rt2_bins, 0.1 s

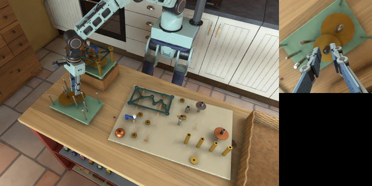R 676 -281 941, 22 -8 -97, -35 -94 0, 24. Base. Camera 1118 289 1703, -58 -26 -77, -43 90 1

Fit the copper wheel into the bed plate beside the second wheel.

0 127 135 144 128 128 132 210 128 128 128
